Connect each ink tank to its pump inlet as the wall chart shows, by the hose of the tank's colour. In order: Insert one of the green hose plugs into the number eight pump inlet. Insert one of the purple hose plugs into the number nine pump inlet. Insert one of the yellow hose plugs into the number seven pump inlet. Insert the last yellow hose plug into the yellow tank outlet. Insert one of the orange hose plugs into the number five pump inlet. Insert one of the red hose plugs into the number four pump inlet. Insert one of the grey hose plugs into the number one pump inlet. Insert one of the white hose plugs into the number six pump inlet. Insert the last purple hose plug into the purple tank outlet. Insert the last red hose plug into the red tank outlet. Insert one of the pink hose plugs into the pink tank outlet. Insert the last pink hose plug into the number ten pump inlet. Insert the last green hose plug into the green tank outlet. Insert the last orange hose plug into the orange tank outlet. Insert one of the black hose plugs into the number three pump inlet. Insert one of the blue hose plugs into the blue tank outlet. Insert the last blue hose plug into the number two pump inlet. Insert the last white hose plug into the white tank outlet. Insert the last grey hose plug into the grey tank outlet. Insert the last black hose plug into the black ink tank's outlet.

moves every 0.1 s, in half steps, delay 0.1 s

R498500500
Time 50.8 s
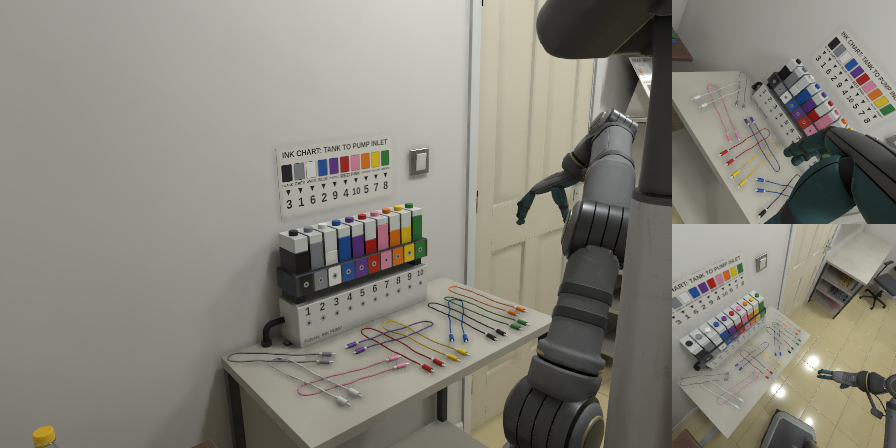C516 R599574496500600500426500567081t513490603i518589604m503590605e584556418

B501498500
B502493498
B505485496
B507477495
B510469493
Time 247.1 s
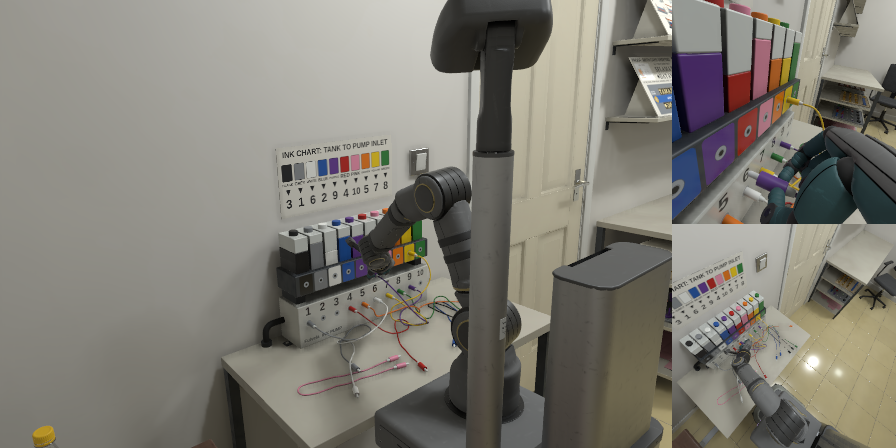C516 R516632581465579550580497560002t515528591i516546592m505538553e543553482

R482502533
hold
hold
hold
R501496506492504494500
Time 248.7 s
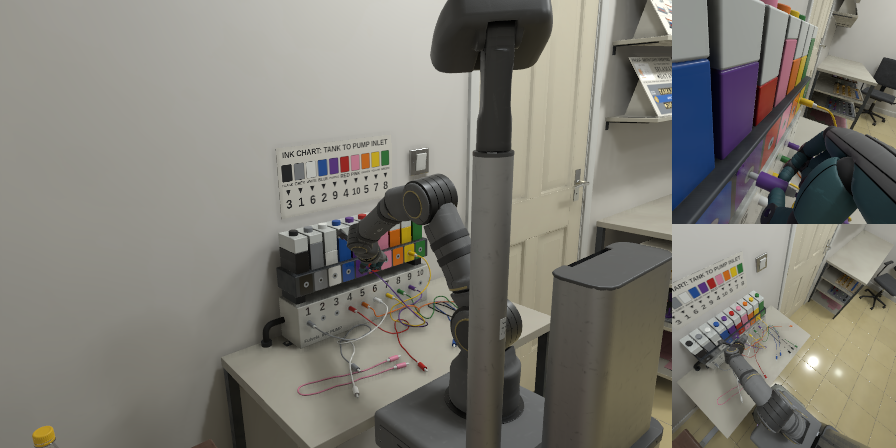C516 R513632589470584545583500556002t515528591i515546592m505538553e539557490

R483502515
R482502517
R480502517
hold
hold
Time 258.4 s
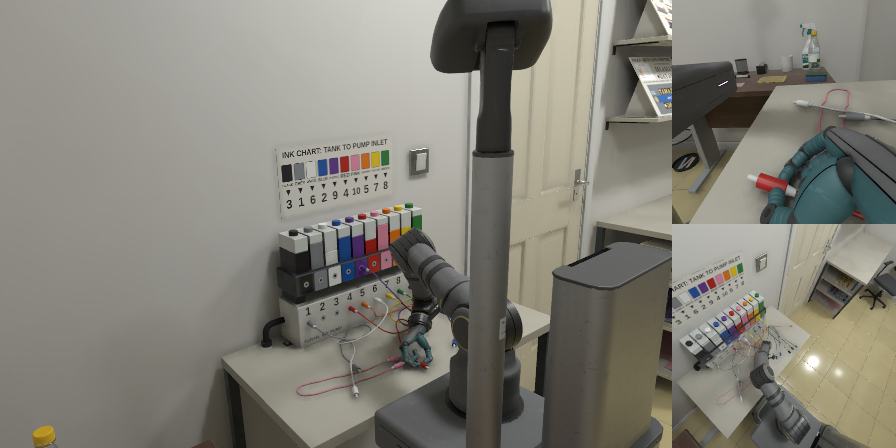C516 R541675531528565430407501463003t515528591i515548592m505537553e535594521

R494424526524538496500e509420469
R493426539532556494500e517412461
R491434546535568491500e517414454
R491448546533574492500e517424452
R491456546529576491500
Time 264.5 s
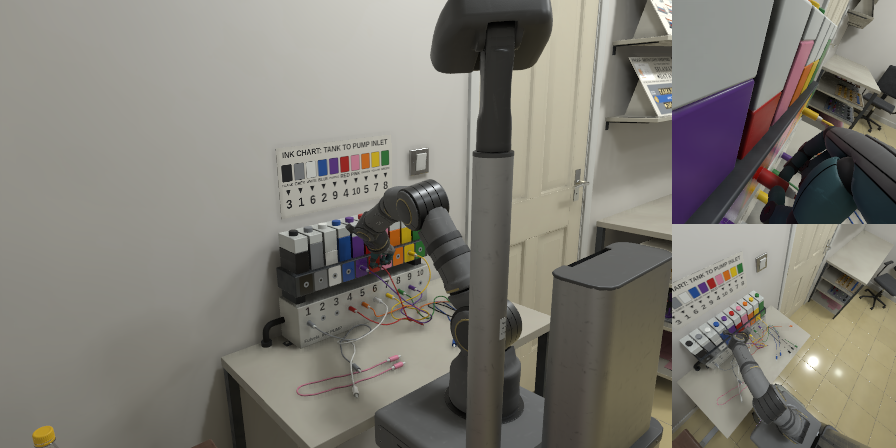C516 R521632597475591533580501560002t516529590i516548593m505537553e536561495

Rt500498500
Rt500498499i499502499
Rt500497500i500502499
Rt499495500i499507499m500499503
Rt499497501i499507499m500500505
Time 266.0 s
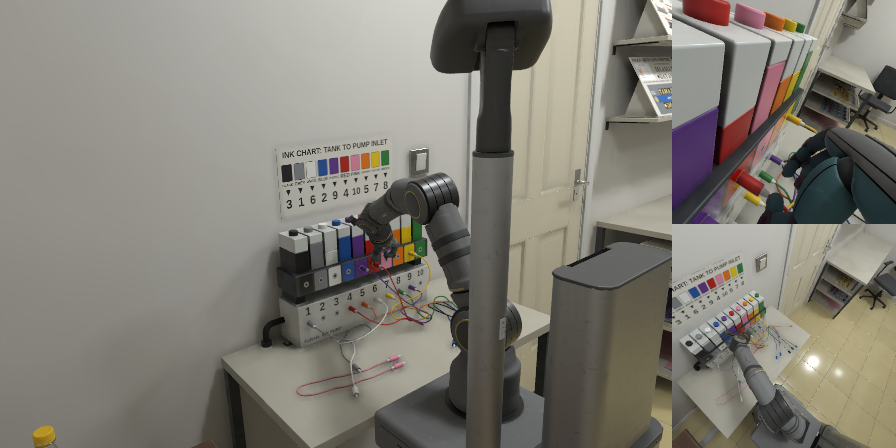C516 R523625593475591534581501559011t515523590i514556592m505537562e540556488

R495488373512562505500
R491510383516574504500
R491530399517582502500
R490550412518586500500
R489568424518588498500
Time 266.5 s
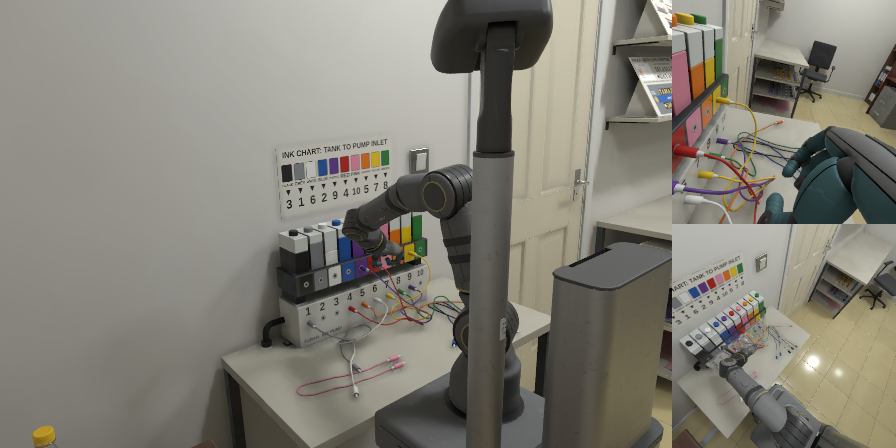C516 R523620567487586549597501523011t515523590i514556592m505537562e545551476

R490582435517586496500
R490592443517586494500
R491600447516584492500
R490608453516580490500
R494614458514576488500e438592573
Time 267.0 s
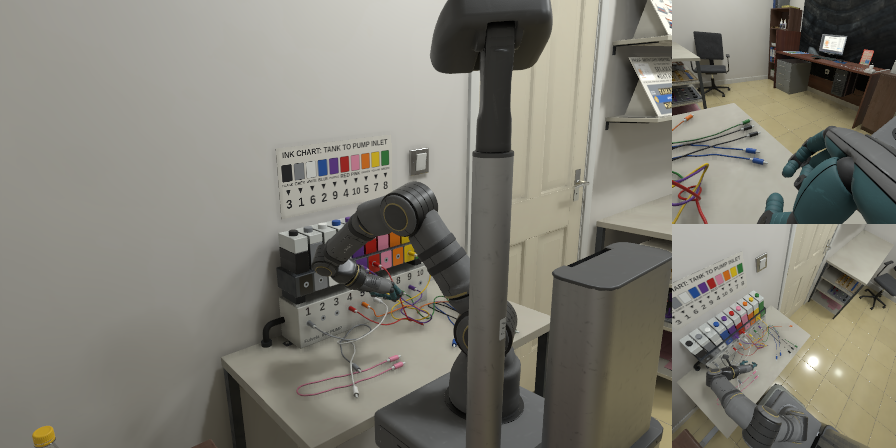C516 R522638549530577557588500452011t515523590i514556592m505537562e525561483

R495616464512570489500e462592586
R497614470508560492500e486590592
R497602478505544495500e497580577
R499586488501528498500e505568561
R500558494501514498500e505546538
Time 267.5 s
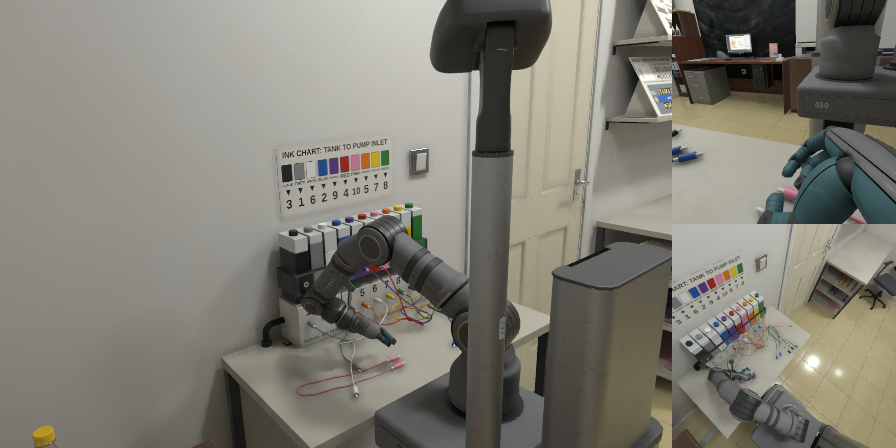C516 R522663541562568539553500415011t515523590i514556592m505537562e516582500

R501530498500506500500
hold
R500500502
hold
hold
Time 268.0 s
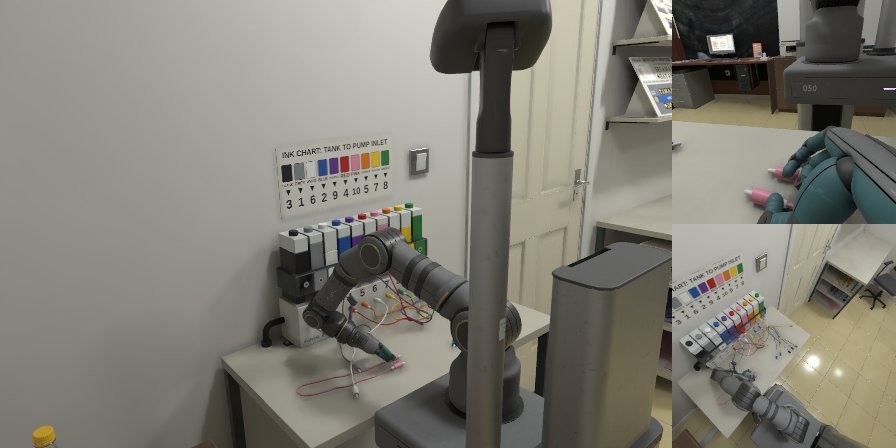C516 R522671540565567535548500412011t515523590i514556592m505537562e517588505

hold
R507504504502498500500
R513512509501496498500e506504507
R517518510501496498500e507508513
R512520507e510512516
R507520504e510512514
R502516501e507512513
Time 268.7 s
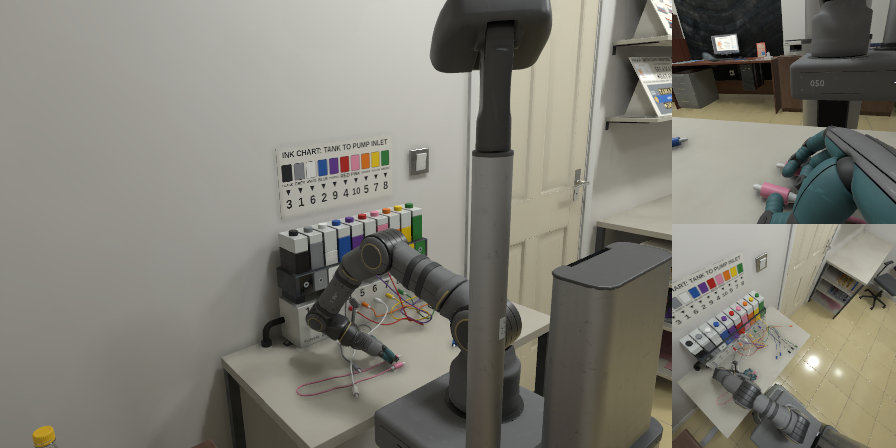C516 R524673541565566537549500413011t515523590i514556592m505537562e518589507

R502512501e507508511
Rm500500501e509506510
R504506501
R502502500
hold
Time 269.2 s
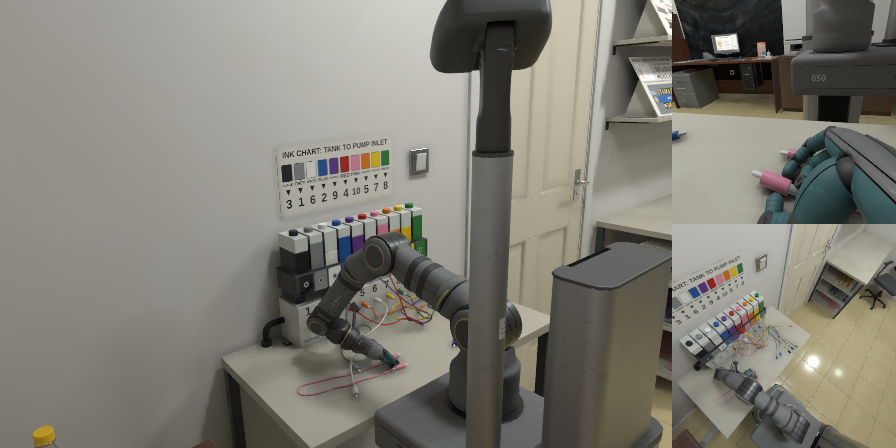C516 R524676542565566537549500413011t515523590i514556591m505537562e520591510

hold
Rt500504500i501496500
Rt500505500i501495500
hold
Ri500495500
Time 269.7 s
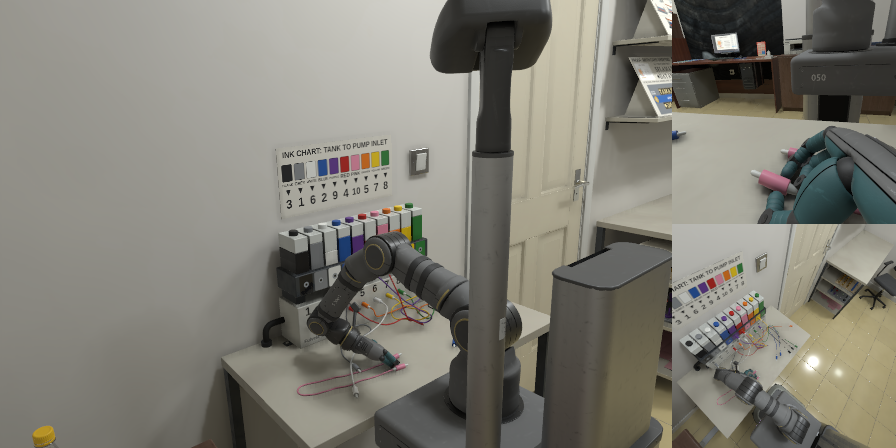C516 R524676541565566537549500413007t515525590i515553592m505536562e520591510

Ri500495500
Rt500501500i499500500
Rt500502499i501496498m500500499
Rt501508496i502490495m500500498
Rt502513493i503485492m500500497
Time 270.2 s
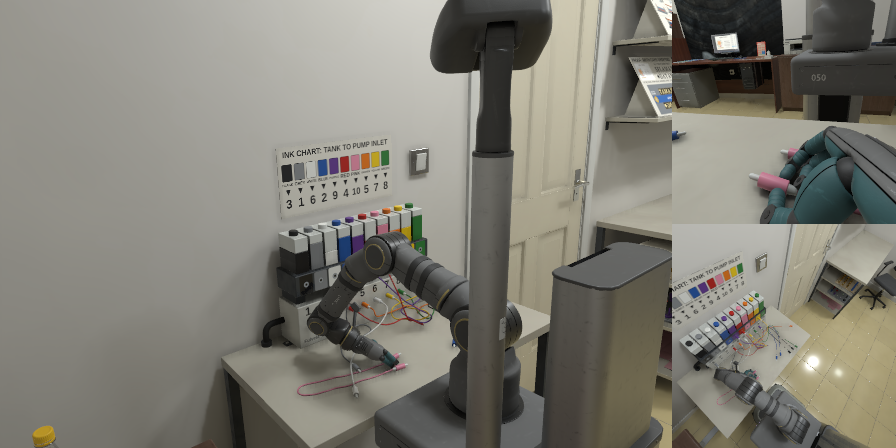C516 R525676541565566537549500413003t515528590i515550592m505536562e520591510

Rm500500497
Rm500500497
Rt502514493m500500497
hold
Rm500500497
hold
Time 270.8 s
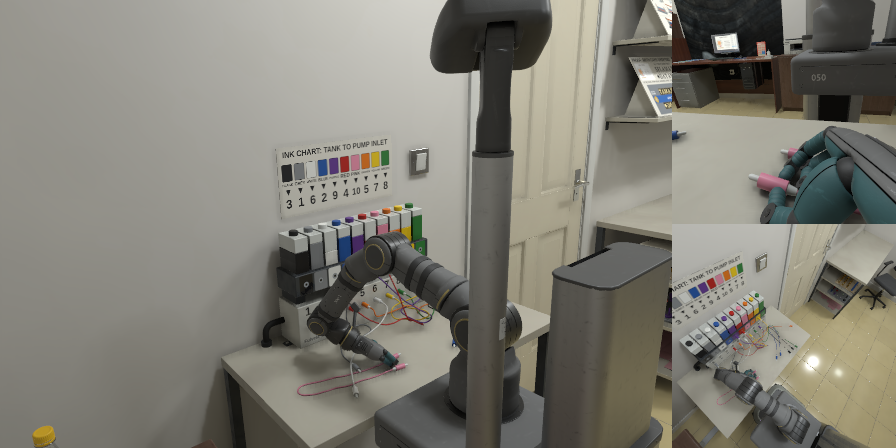C516 R525676541565566537549500413002t515528590i515548592m505537556e520591510

hold
R512478505500492502500t502516491i504484490m500501498
R528458512500484502500t503520487i505480485
R557446523499466502500t503521486
R582452533497450503500t503522486i505479484
R599462543495438503500
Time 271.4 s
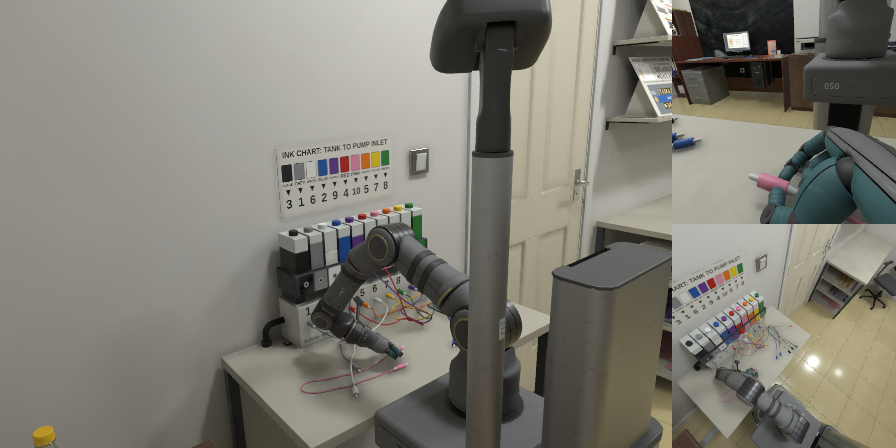C516 R527672543562567541555501416002t515528590i515548592m505537553e522584508

R607470548495432503500
R609474549495430503500t503522485
R609474549495430503500
R605472550495430503500
R599466551492428502500
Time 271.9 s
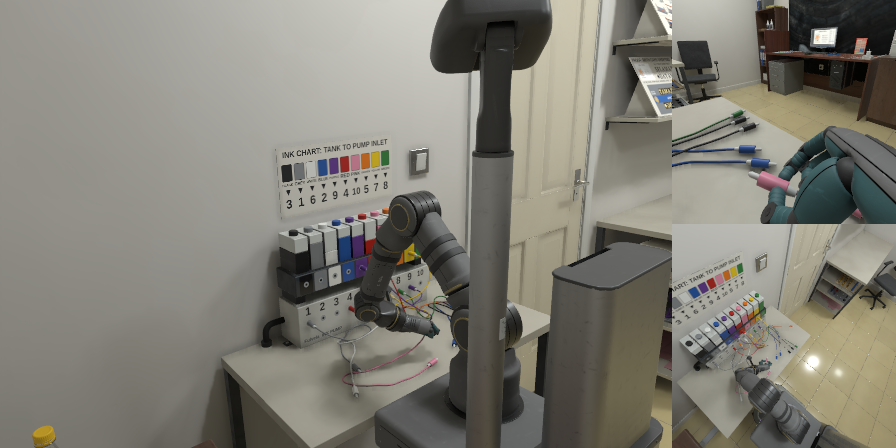C516 R551663555531570564590500457002t515528591i515548592m505538553e535566501

R587454552492426500500
R570440550492424500500
R542422545494426500500
R513406542494428500500
R480398542495436497500
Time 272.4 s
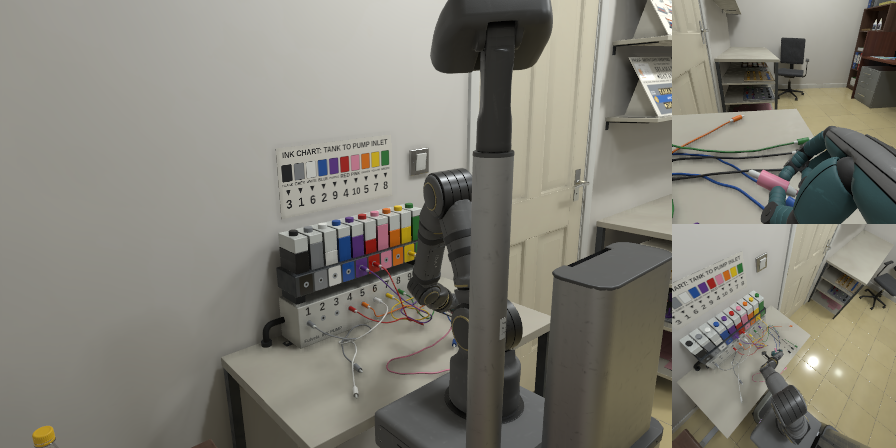C516 R567654565496574567600500506002t515529590i515548592m505538553e550553489

R454398547495442497500
R428414559498454499500
R413432571498462499500
R401460584498474499500
R401480589498484499500
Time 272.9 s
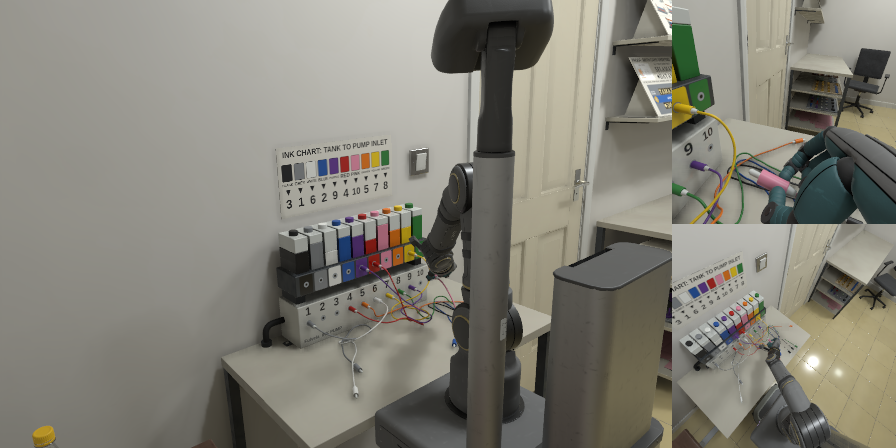C516 R556633577467577555586500551002t515529591i515548592m505538553e557549476

R409498589500492500500
R422506583
R439510571
R456510556
R475506533
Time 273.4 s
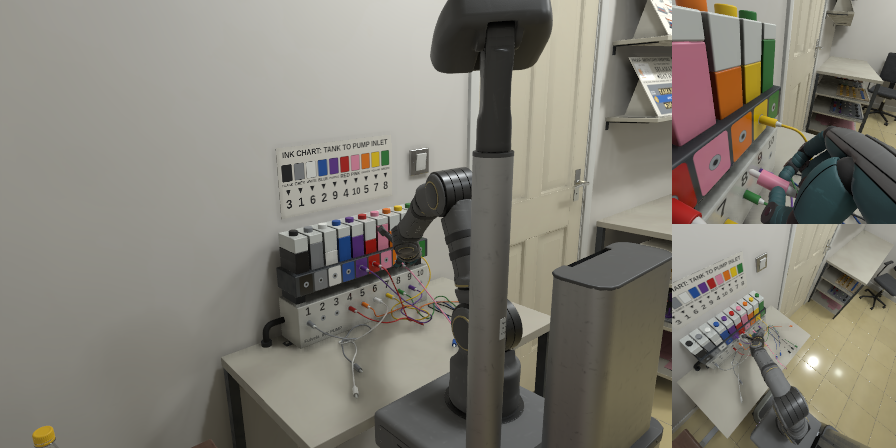C516 R536631596464578551582500558002t515529591i515548592m505538553e549555490

hold
R499500504
hold
hold
hold
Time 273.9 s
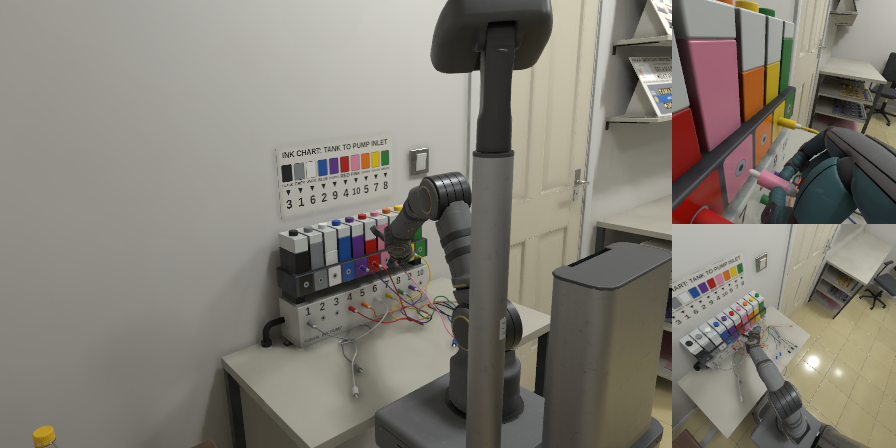C516 R533632600464578551582500558002t515529591i515548592m505538553e547557494

hold
hold
hold
hold
hold
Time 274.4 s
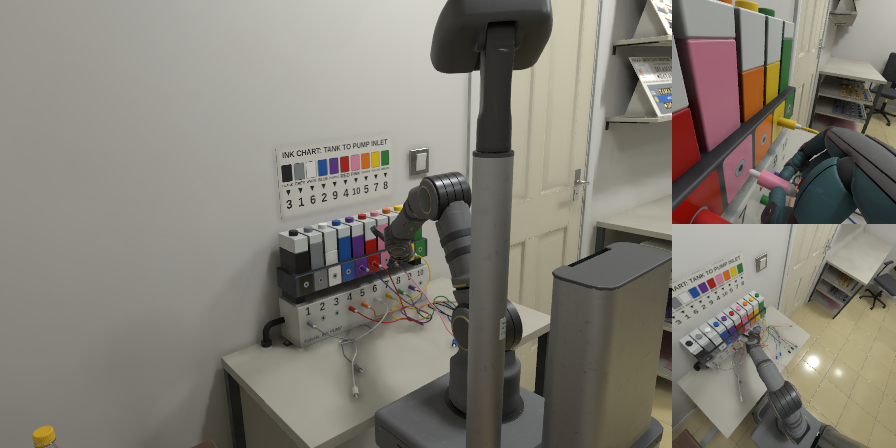C516 R533632600464578551582500558002t515529591i515548592m505538553e547557494

hold
hold
hold
hold
hold
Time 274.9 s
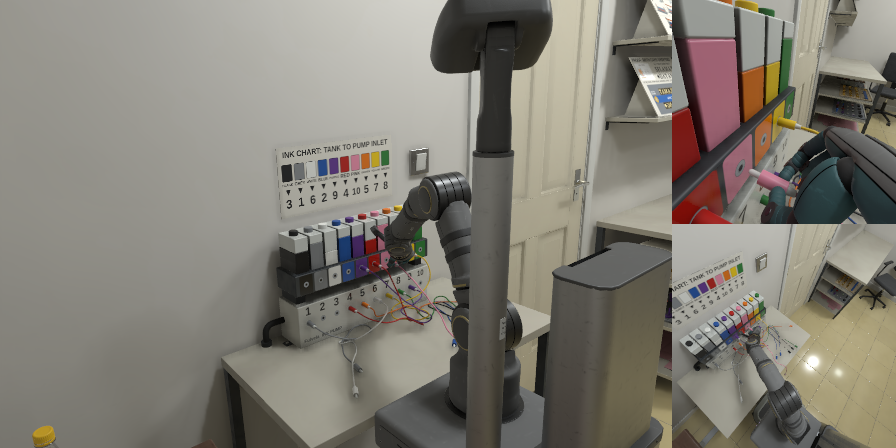C516 R533632600464578552582500558002t515529591i515548592m505538553e547557494

hold
R501498504492500494500
R500496506484502487500
R498496509478504485500
R496498507476504485500
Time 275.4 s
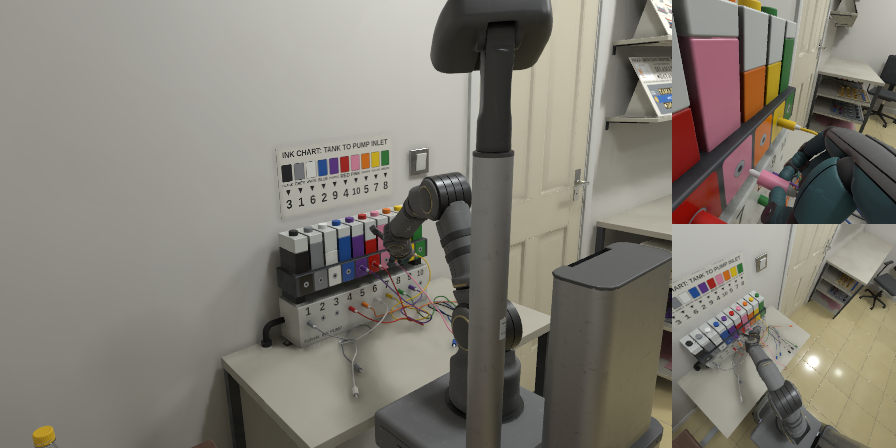C516 R534632600465579550582500558002t515529591i515548592m505538553e547557495

R496498507483502490500
R494498508
R494498510
R492500510
R496500507
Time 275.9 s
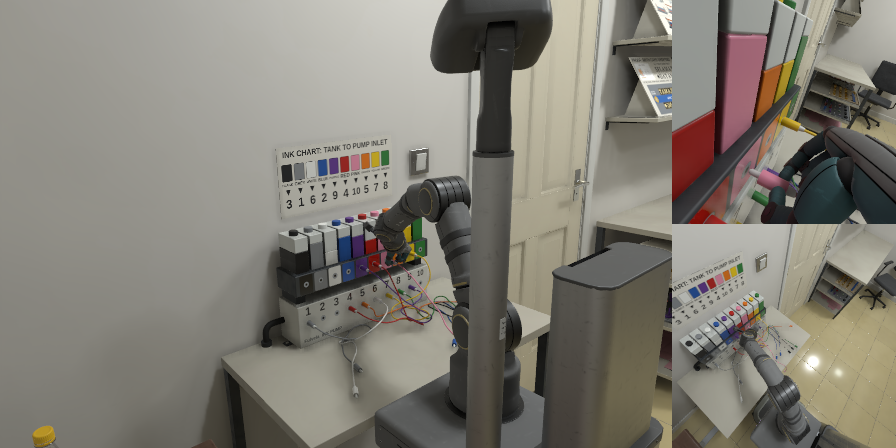C516 R532632602473588540583500556002t515529591i515548592m505538553e548559499

hold
hold
hold
hold
hold
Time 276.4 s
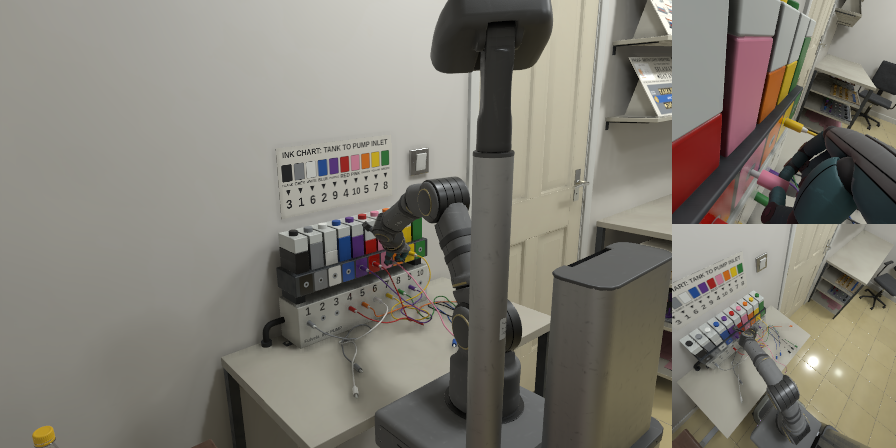C516 R532632603473588540583500556002t515529591i515548592m505538553e547560499

hold
hold
hold
hold
hold
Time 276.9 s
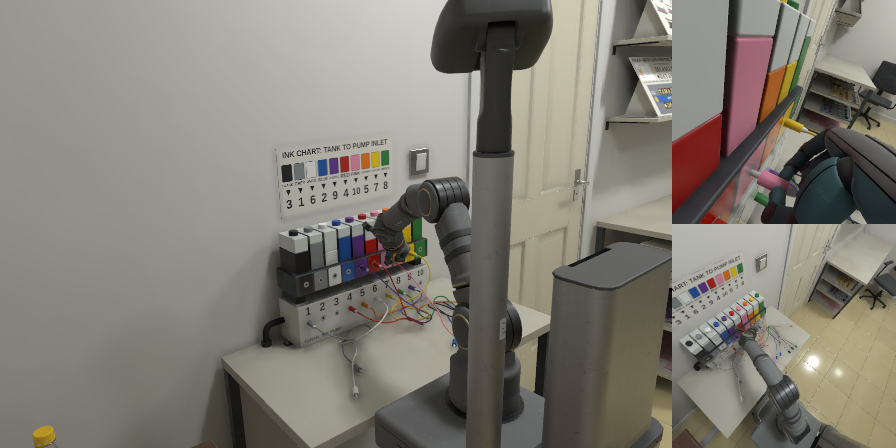C516 R532632603473588540583500556002t515529591i515548592m505538553e547560499

hold
hold
R495500503
R489500507t502521486i505479482
R486500510
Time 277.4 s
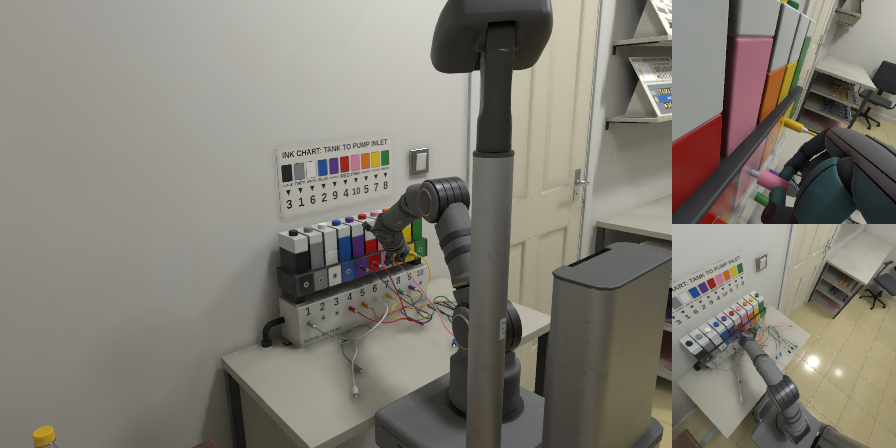C516 R532632603473588540583500556002t515529591i515548592m505538553e547560500

R483500513
R479502516
R479502516
R479502514
R482500511
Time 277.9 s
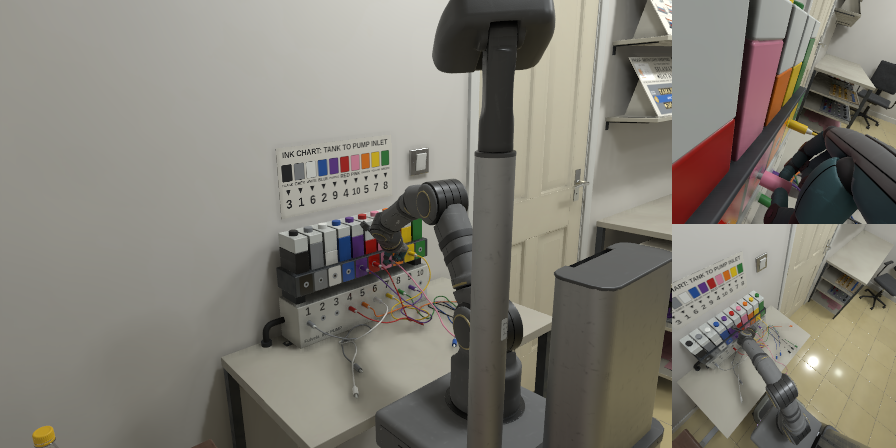C516 R531632604474588540583500555001t513529590i515548592m505538553e546562501

R496500499
R504500493
R505500495
R501500498
R498498500
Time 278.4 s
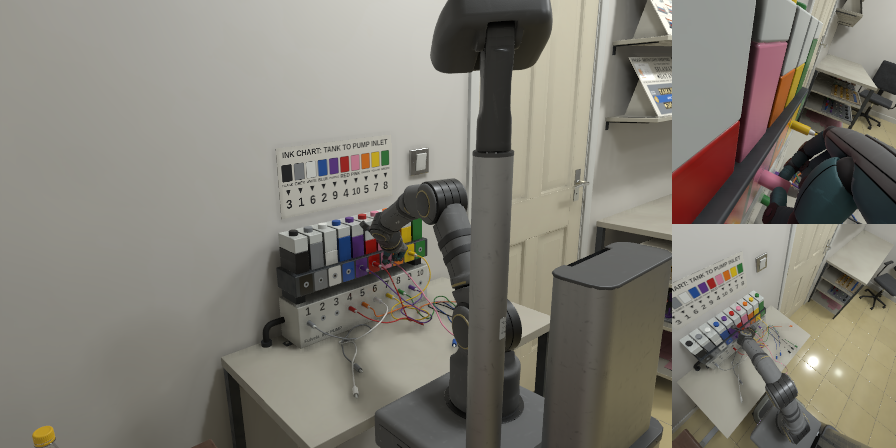C516 R530632605473588540583500556001t514529590i515548592m505538553e547561501

hold
hold
hold
Rt502511494i503488492
Rt501500500i500499500
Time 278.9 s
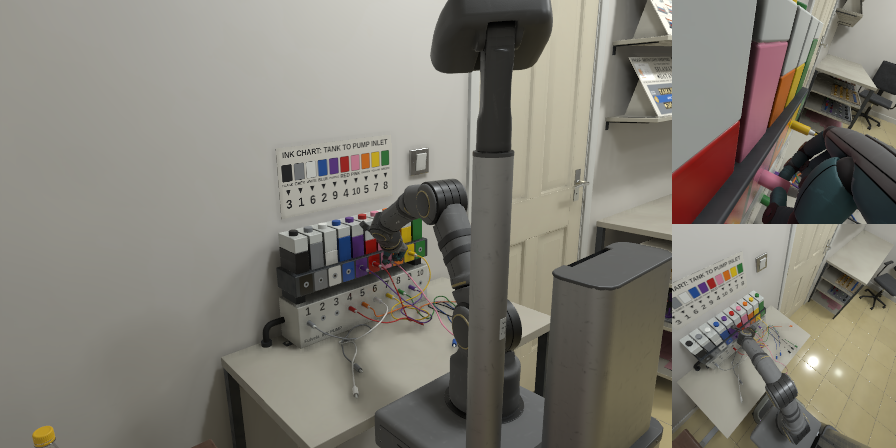C516 R530632605473588540583500556001t514529590i515548592m505538553e547561501

R500500500t500499500i500501500
Rt500498500i500502500
Rt500498500i500502500
Rt500497500i500502500
Rt499492500i499509499m500499503
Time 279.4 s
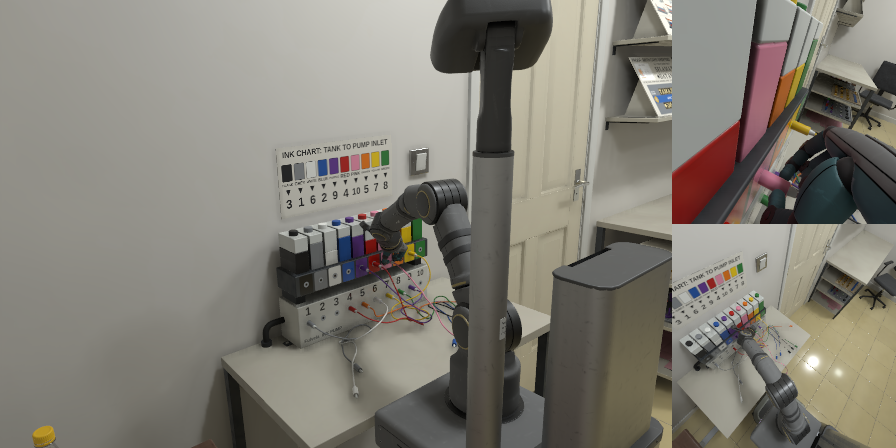C516 R530632605473588540583500556005t514527591i515550593m505538553e547561501

Rt500494501m500500505
Rt500497500i499505499m500500505
Rm500500505
Rm500500504
Rm500500503
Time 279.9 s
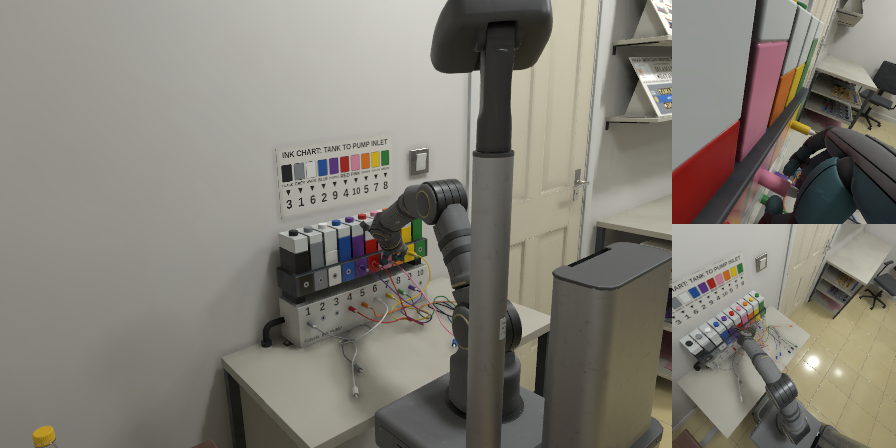C516 R530632605473588540583500556014t514521591i514558592m505537559e547561501

R504486493m500500502
R512460483
R526448465506498499500
R540458447513492495500
R550486436519484493500
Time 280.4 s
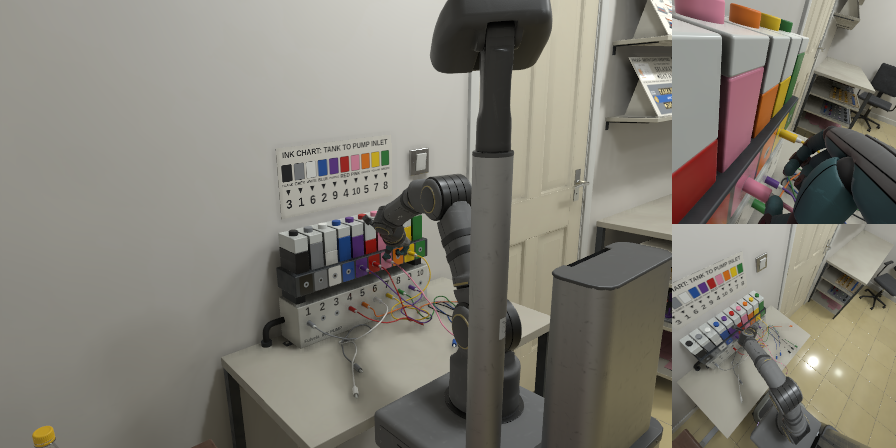C516 R533626601473587542582498557014t514521591i514558592m505537562e549558497

R551512434520480497500
R550530434514478505500
R552540436505478513500
R552544436496480517500
R554544435487484522500
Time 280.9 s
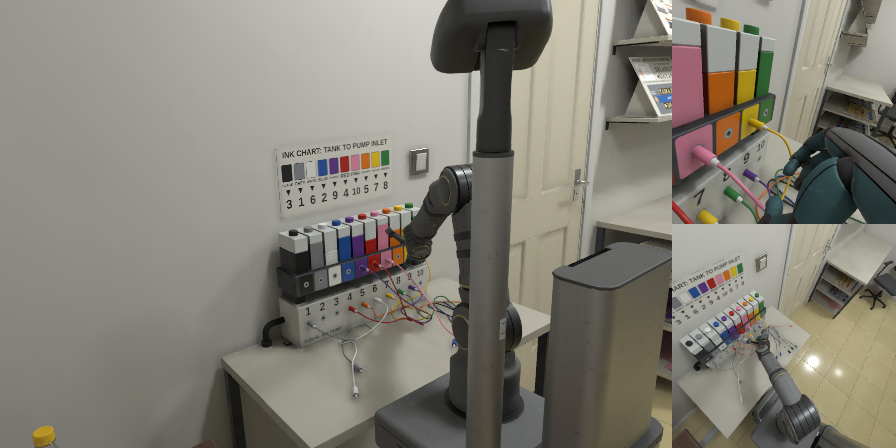C516 R544629586464581547573493568014t514521591i514558592m505537562e554551482

R549540438480488519500
R541532451479494516500
R532526463482496511500e496498491
R526524471484500508500e488500495
R525522469481500507500
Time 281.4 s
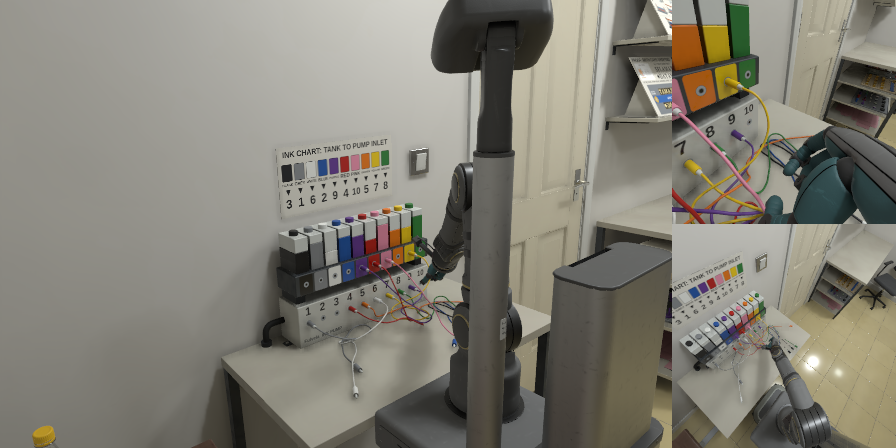C516 R553636575452580534568510573014t514521591i514558592m505537562e559549476

R537528458472502505500
R547534447461504501500
R551538440452506491500
R552540437448508482500
R550538438447508468500
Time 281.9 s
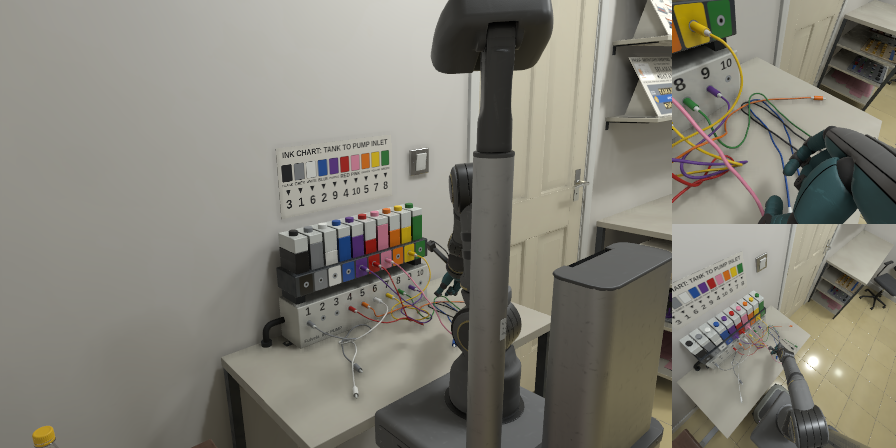C516 R561643564450585516568528567014t514521591i514558592m505537562e557549476

R547540441450506455500
R541544442452502440500e389532536
R538550445458496430500e359552539
R531560451468492428500e348574536
R525568459477488432500e357592530
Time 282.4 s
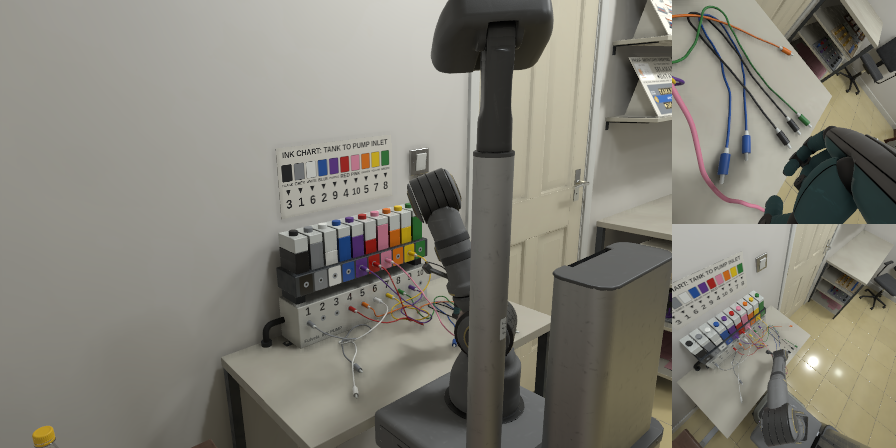C516 R573654547489597480582520554014t514521591i514558592m505537562e539554481

R517572471485488450500
R510566483492492469500
R506546492
R501524498
hold
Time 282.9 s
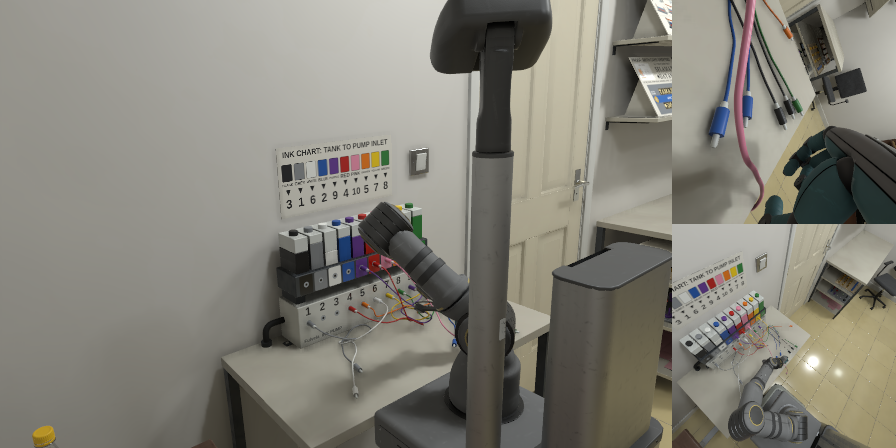C516 R577667542519594472581500558014t514521591i514558592m505537562e517571488

R500500502500500500500
hold
R500500502500498500500
R502506500500490500500
R501512498500478500500
R503518495500472500500
R501518496500468500500
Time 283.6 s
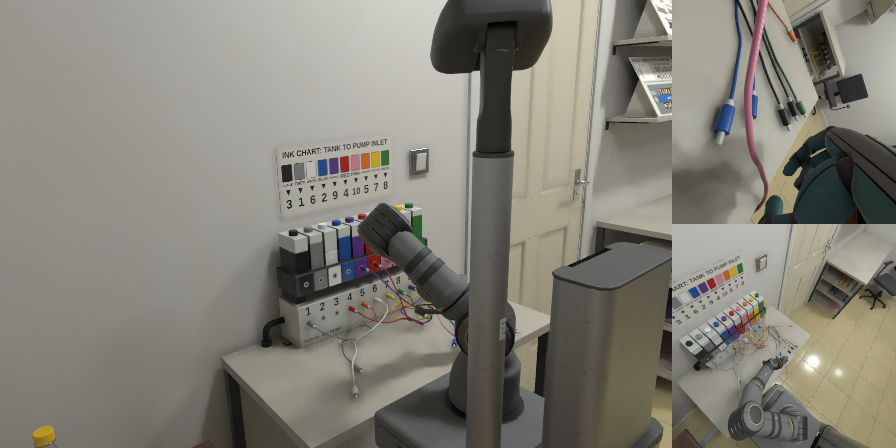C516 R578669542521594473578500562014t514521591i514558592m505537562e516571488

R503520495500468500500
R501518496500470500500
R501514498500478500500
hold
hold
